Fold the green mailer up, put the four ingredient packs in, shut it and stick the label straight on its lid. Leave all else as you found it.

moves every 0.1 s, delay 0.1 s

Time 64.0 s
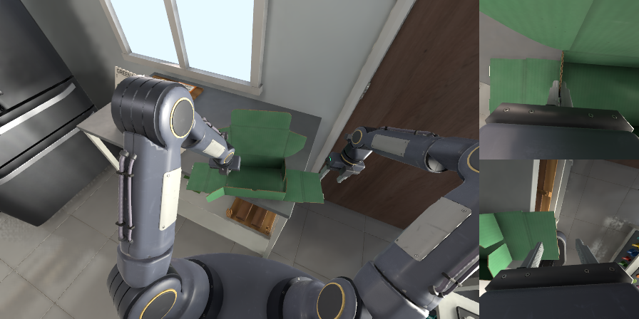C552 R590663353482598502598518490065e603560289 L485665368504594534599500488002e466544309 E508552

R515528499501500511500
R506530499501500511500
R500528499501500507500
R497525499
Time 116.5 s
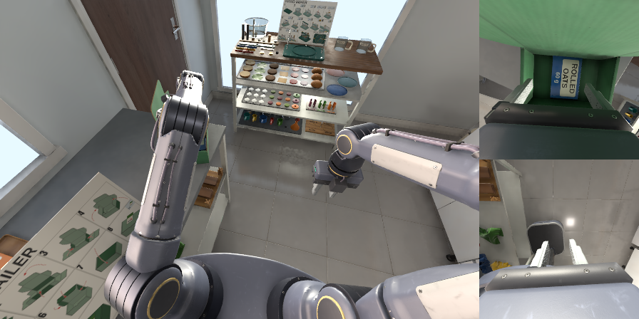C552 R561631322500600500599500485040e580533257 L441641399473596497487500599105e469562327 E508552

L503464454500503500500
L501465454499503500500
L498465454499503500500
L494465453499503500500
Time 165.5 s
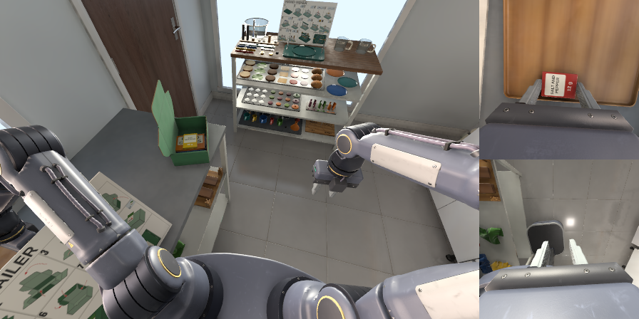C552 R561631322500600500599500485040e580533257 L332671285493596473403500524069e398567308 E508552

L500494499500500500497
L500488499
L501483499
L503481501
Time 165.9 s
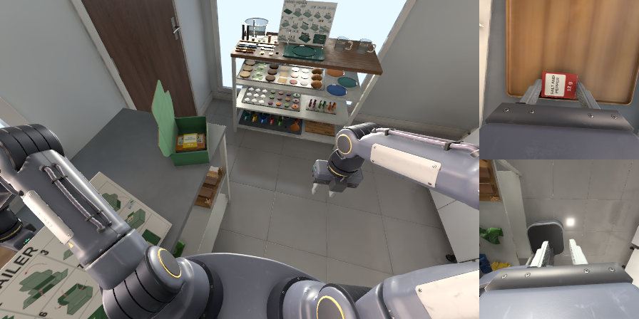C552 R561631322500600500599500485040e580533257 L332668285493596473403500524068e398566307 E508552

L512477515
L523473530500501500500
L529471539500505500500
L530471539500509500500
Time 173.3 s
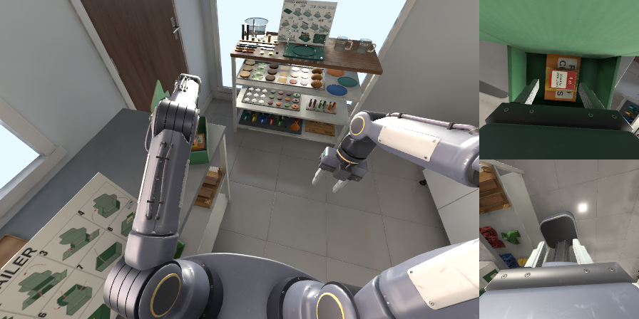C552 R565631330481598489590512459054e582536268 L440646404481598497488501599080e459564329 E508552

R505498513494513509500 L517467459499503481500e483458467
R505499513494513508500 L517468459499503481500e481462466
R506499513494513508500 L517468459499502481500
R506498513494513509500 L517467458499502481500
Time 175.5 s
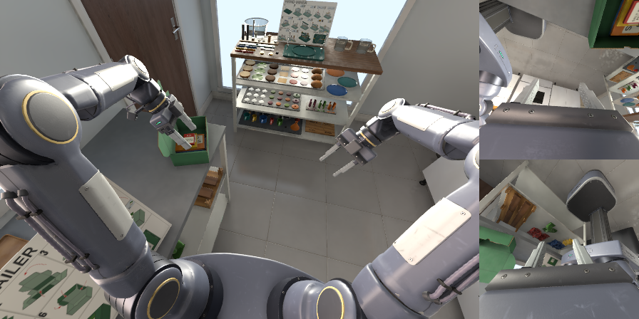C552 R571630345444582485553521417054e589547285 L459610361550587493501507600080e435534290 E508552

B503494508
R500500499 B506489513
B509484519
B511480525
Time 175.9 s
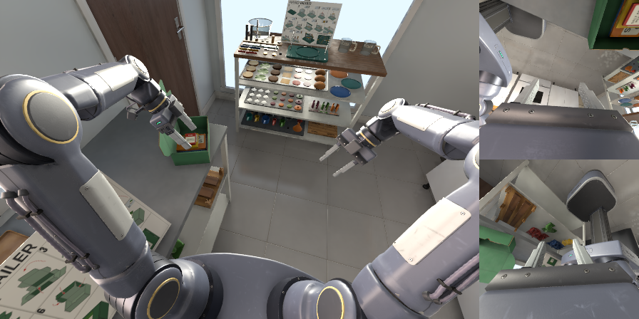C552 R571630345444582485553521417054e589547284 L459610361550587493502507600080e435534291 E508552

B514476530
B517472536
B519467541
B521464546
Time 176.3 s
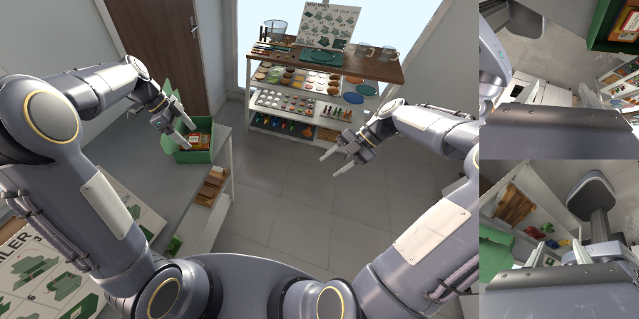C552 R571630345444582485553520417054e590547285 L459610361550587493501507600080e436534290 E508552

B524460551
B526456556
B527454558
B530451562
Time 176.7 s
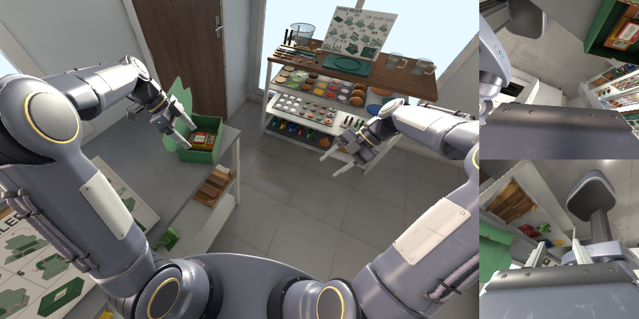C552 R571630345444582485553521417054e589547285 L459610361550587493501507600080e435534290 E508552

B533448567
B534446570
B536442575
B537440577
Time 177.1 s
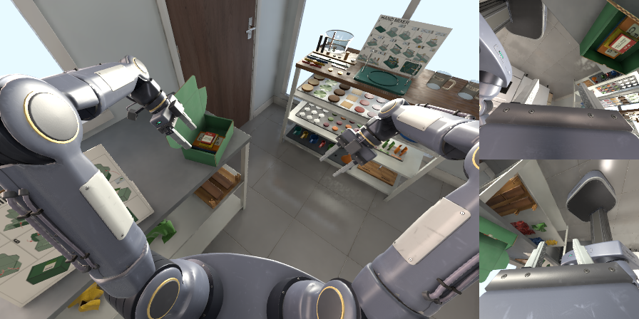C552 R571630345444582485553521417054e588547282 L459610361550587493501507600080e434534291 E508552

B539439579
B540438580
B540437582
B540436584
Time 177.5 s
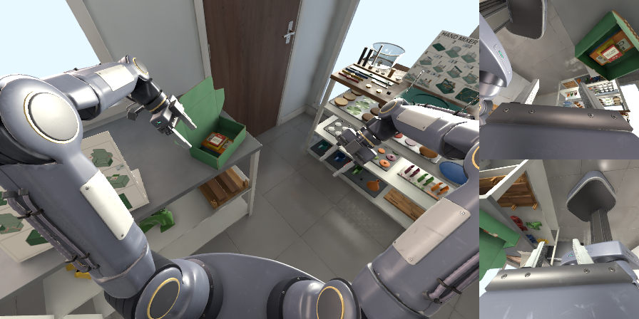C552 R571630345444582485553521417054e587547282 L459610361550587493501507600080e433534291 E508552

L499499498 B542434586
B542434585
B542435584
B542435585
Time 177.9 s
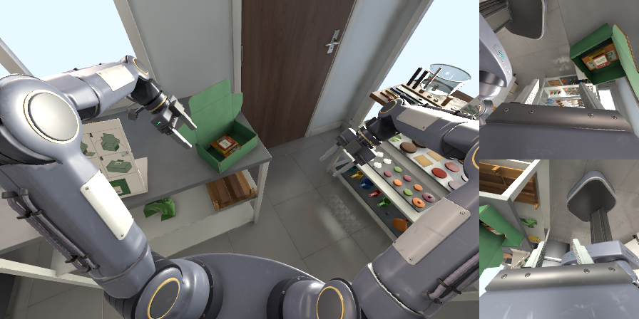C552 R571630345444582485553521417054e589547285 L459610361550587493501507600080e435534291 E508552

B542435585
B540436583
B540437581
B539438580
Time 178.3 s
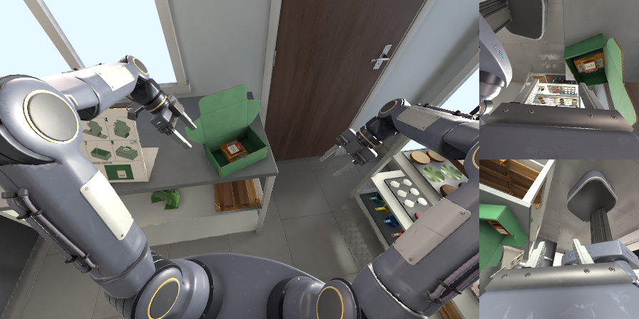C552 R571630345444582485553521417054e587547281 L459610361550587493501507600080e433534291 E508552

B538440577
B537442576
R499499499 B535444572
B533446569
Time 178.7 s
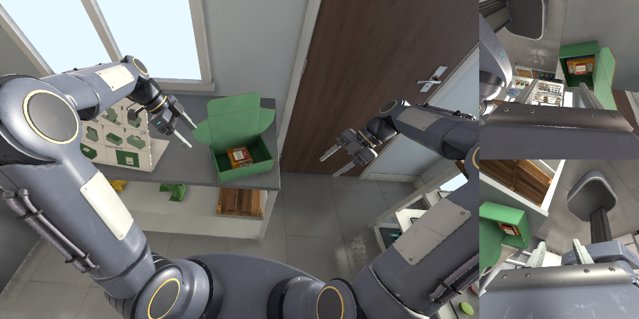C552 R571630345444582485553521417054e589547285 L459610361550587493501507600080e435534290 E508552

B531448566
B529452562
B527456557
B525459553
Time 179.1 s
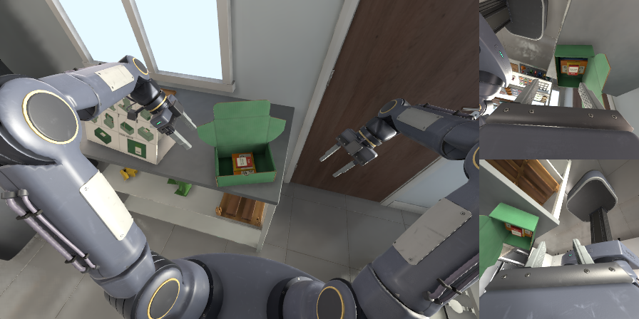C552 R571630345444582485553521417054e587547282 L459610361549587493501507600080e433534291 E508552

B523461549
B520466543
B518470538
B516473534
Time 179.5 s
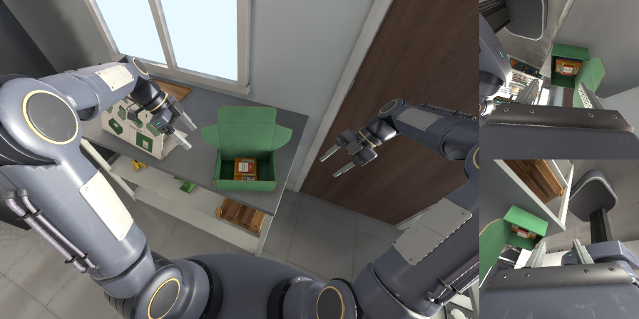C552 R571630345444582485553521417054e588547283 L459610360549587493501507600080e434534290 E508552

B513478528
B510482523
B507487517
B505491511
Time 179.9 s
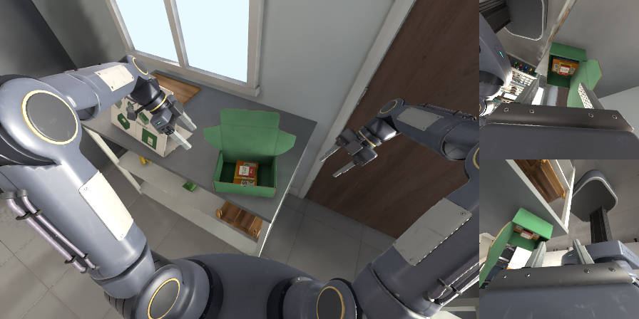C552 R571630345444582485553521417054e589547285 L459610360549587493501507600080e435534290 E508552

B502495506
hold
hold
hold
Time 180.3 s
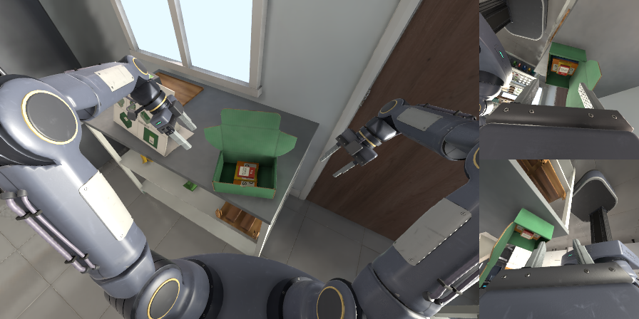C552 R571630345444582485553521417054e589547285 L459610360550587493501507600080e435534290 E508552

hold
hold
hold
R495500515497506504500 L508500512500501493500
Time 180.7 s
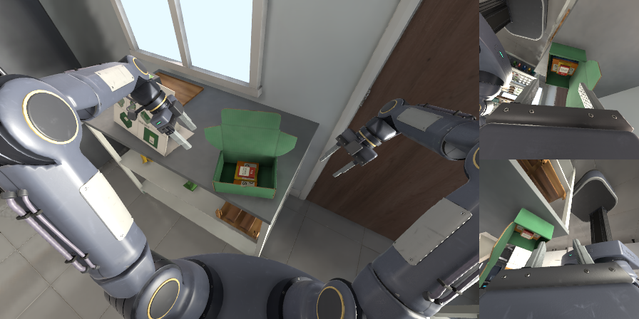C552 R571630345444582485553521417054e589547285 L459610361550587493501507600080e435534290 E508552

R489500532494512508500 L516500525500503485500
R487502542493515509500 L520501533499503482500
R487501542493515510500 L520500533499503481500
R487500539494515510500 L520499530500503481500
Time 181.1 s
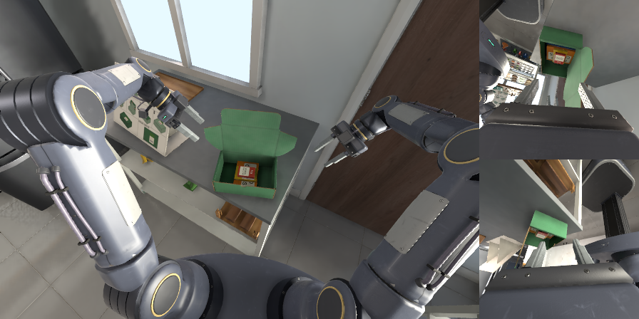C552 R567630358434574488537518409054e590553293 L465610371565575490506507600080e437539301 E508552

R487500539493515510500 L520499530500503481500
R488500540493515509500 L519499530500503482500
R488500541493516510500 L518499529500503483500
R487500540494515510500 L511499518500502489500
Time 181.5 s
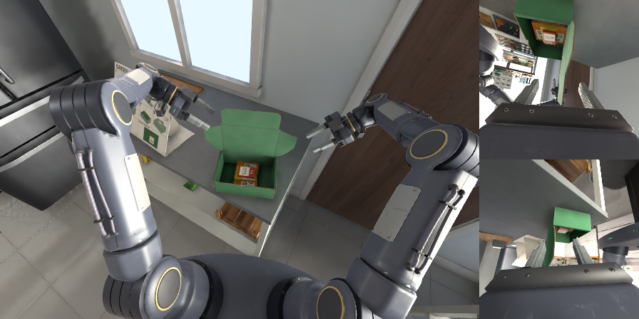C552 R561631377422562498511510401054e590567306 L474610385583553486514505599080e436554320 E508552

R486501537494515509500
R481501527493515509500
R478501517494514509500
R484501508496510506500
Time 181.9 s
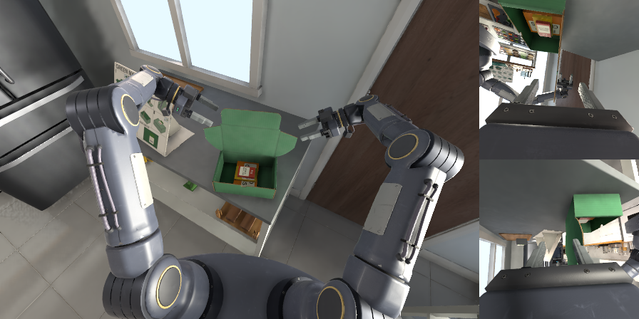C552 R555631389415553508492501400054e589574311 L475610387585550486514504599080e435556321 E508552

hold
hold
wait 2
L500500499
L501500499
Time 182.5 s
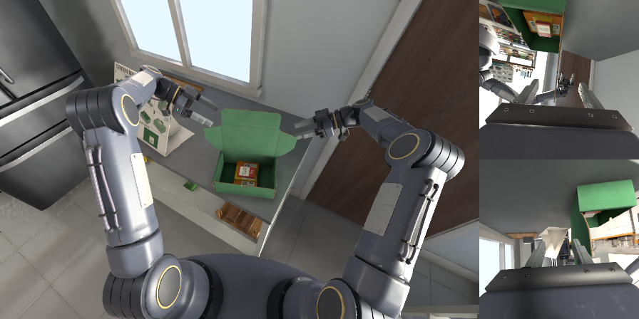C552 R552632391414550512486499401054e589574311 L475610387585550486514504599080e435555321 E508552

hold
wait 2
R497499497 L515508497499500500460
R495499495 L530517495499499500460
R494499494 L538522495498499500460
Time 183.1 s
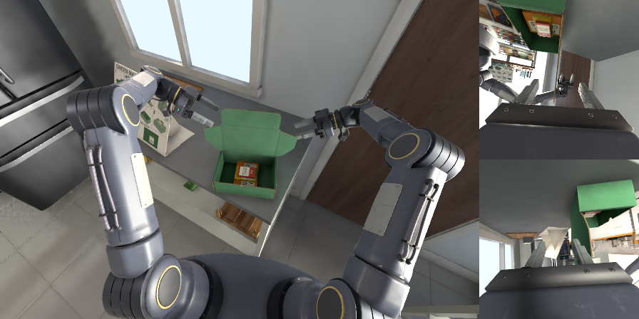C552 R552632390414550512486499401054e589573311 L478612387585550485514505599080e436556322 E508552

R494500494 L535520495498500500460
R493499494 L521512496499500500460
R493499493499500500500 L508504498500500500460
R490499488497500501500 L500499499501500500460
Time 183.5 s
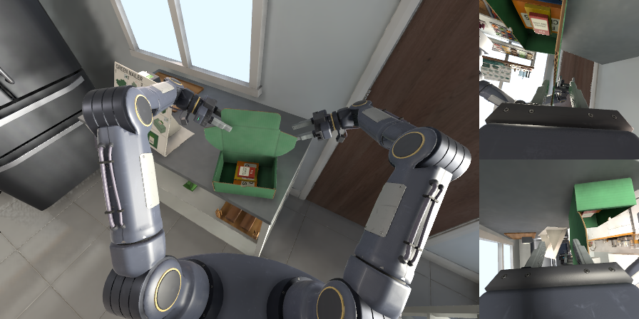C552 R549632388414550512486499401054e589571310 L491620385585550484514507599040e441556323 E508552

R487500482495500501500
R485500479
R483498478
R479498480499499500500
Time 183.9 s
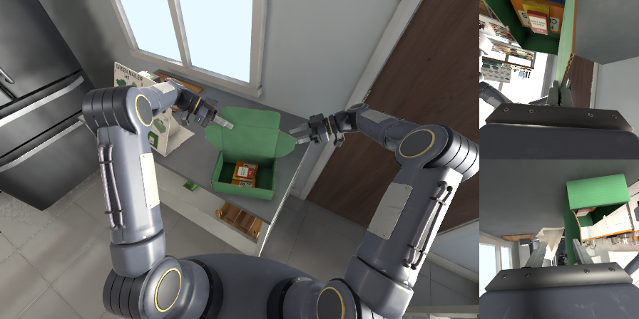C552 R544632382414550510485494401054e588565306 L491620385585550484515507599003e441557324 E508552

R475498483
R473498489
R472498493
R472499498 L501499500500498500500
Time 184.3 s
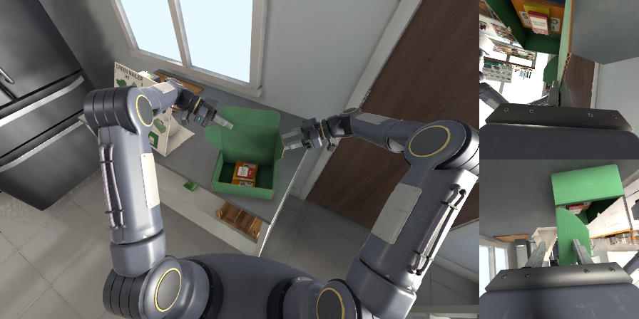C552 R535631376414550509486493401054e586560304 L491620385585550483515507599002e441557324 E508552

R473499502
R476500507500497500500
R482500509500495501500
R490500506500496501500
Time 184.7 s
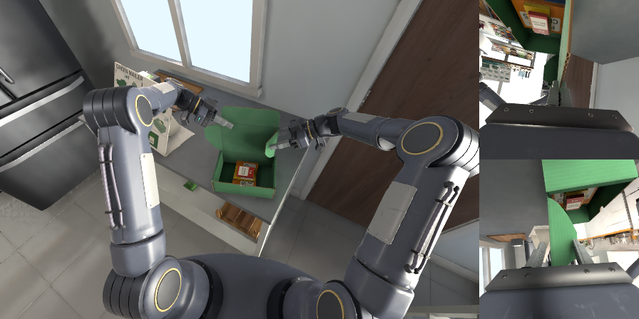C552 R525631377414550507488493401054e583561306 L491620386585550485514507599002e441557324 E508552

hold
R500499499
hold
hold
hold
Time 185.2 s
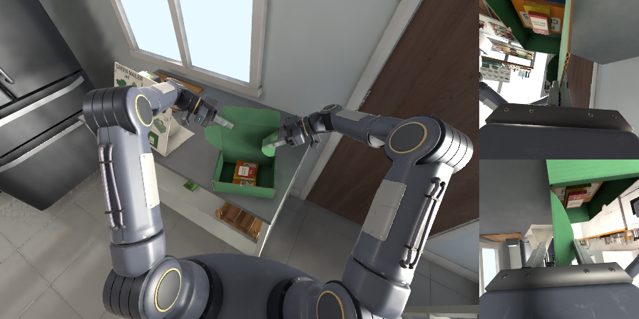C552 R523631379413549504492493401054e581563309 L491620386585550485514507599002e441556323 E508552

R500500500
R500500501
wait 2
R501499499 L500499498
hold
R500499499501500500460 L500499498500500500510
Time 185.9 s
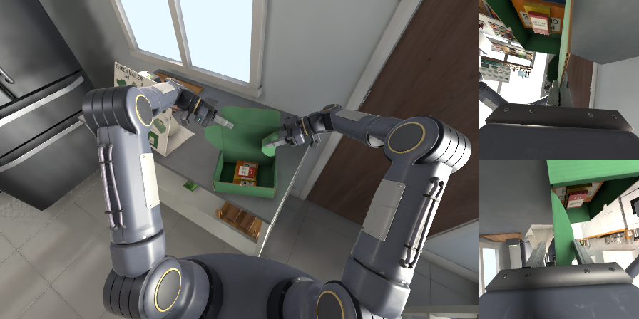C552 R523632379413549504492493401054e581563309 L491620386585550485513507599002e441556323 E508552

R500499500501500500460
R500499500500500500460
R500499500
R499500500
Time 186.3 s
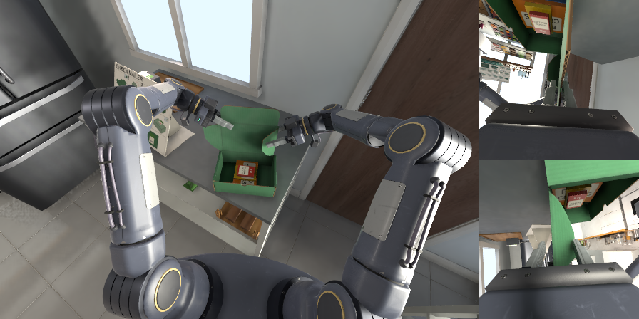C552 R523631379413549504492493401048e581564309 L491620386586550485513507599012e441556323 E508552

R500500500500500500460
L490493501
R500499499 L471482504
L459479511
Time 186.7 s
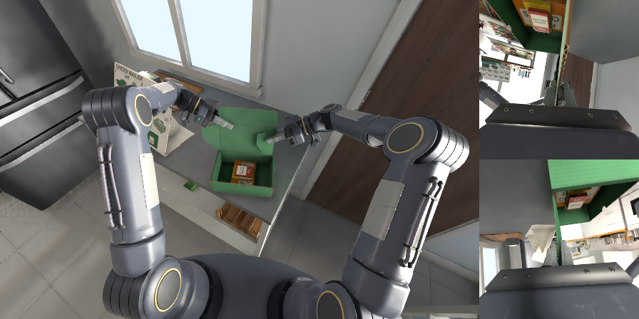C552 R523632380413549504492493401006e581564309 L488618386585550485513507599012e439556323 E508552

L461489520
L470507523500501500500
L479528517
L486539505e497525516
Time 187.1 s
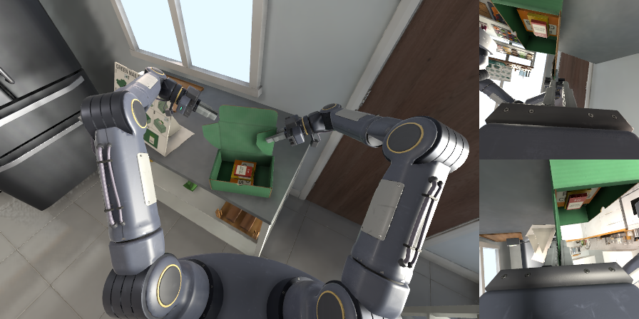C552 R523632380413549504492493401006e581564309 L474617394585550484514507599012e435566329 E508552

L490540495
L494529484
L497518475
L503503471
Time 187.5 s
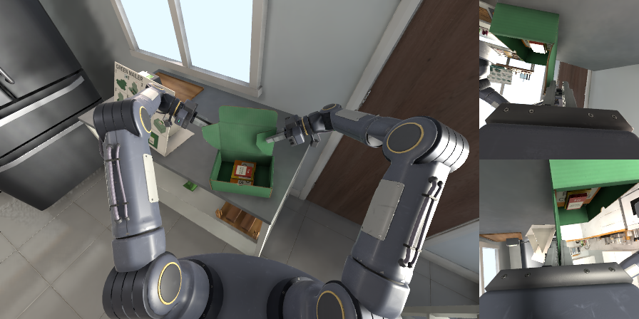C552 R523632380413549503492493401006e581564309 L470630392585550484514507599012e434569331 E508552

L508498469
L513498471
L518497473
R498499500502504500500 L519498475502501500500
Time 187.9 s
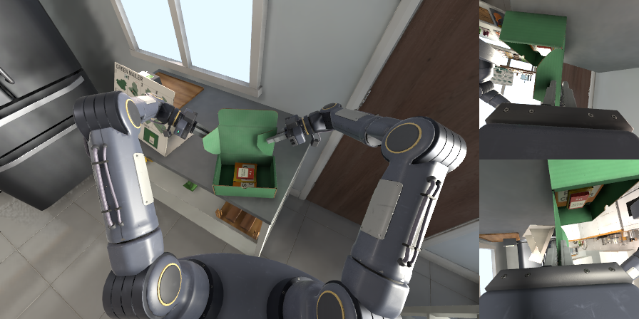C552 R523632379413549501495493400006e581565310 L473631380585550485513507599012e434558323 E508552

R499499498506505499500 L520500476505501499500
R498499493511504498500 L517503478510501498500
R495500487515501498500 L511505481515501498500
R496501486518501497500 L504508484518500497500
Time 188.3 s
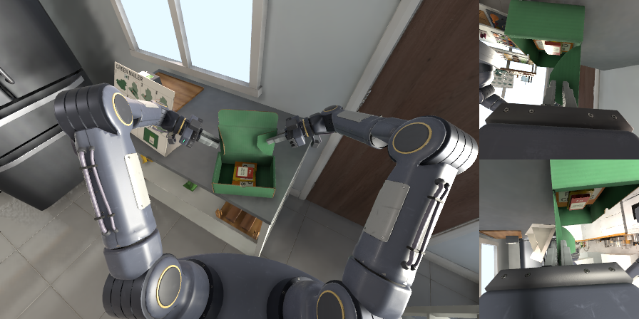C552 R523632378414550507493501400006e582562307 L479632372586550489514499599012e434553318 E508552

R496503484519501497500 L500510486519500497500
R496504485519500497500 L499511487519501497500
R497505485520500497500 L499512487520501497500e492498494
R497506485520500496500 L500513488520500497500
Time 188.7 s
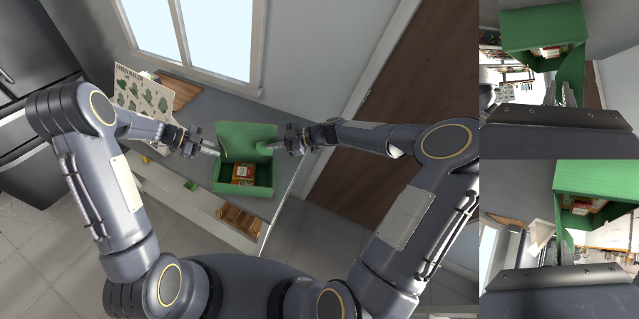C552 R522633373415549520492527404006e587557300 L479636367588548502513473595012e429549313 E508552

R497507485520500496500 L500513489519500498500
R497508486519500497500 L499514490519500498500
R497509486519500497500 L499514491519500497500
R498507489515500498500 L500511493515500498500
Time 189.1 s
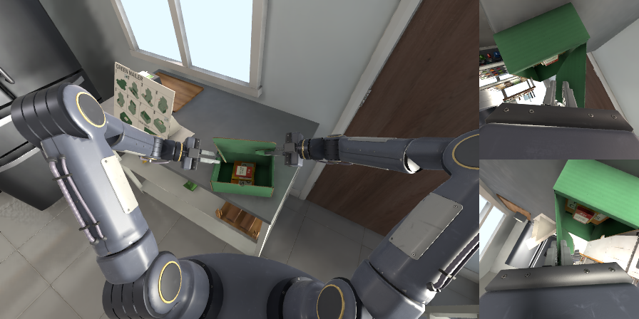C552 R521635367418545535494553416006e595557294 L479641362589542515512447584012e425550312 E508552

R499504493 L501505496
L501501498502501500500
hold
hold
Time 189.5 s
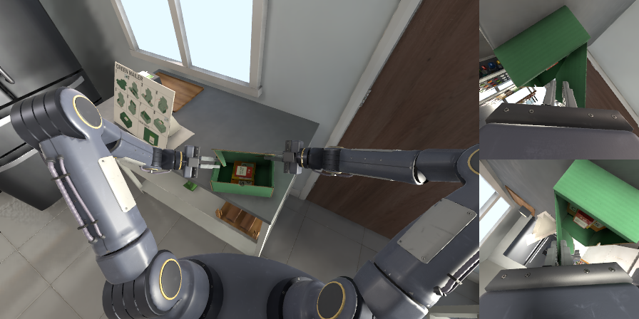C552 R521637365418541541495564424006e601560292 L478645361590538520510436576012e422552313 E508552

R499501498501500500500 L483486495501499500488
R499502497503500500500 L468473492502498501500
R499503496504500499500 L468468490500497503500
R499503496504499499500 L480471491496497507500
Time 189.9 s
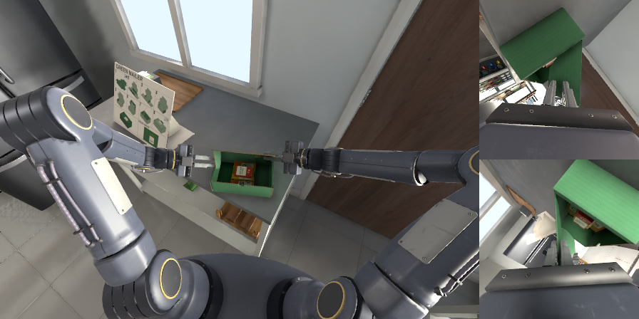C552 R521637364419541541495566425006e602561291 L472639359590538522510435575012e420549308 E508552

R499503497504499500500 L492473492492496510500
R500504496505500500500 L499472492489495513500
R500504496505500500500 L503474492488495514500
R500504496504500499500 L504474491487495514500
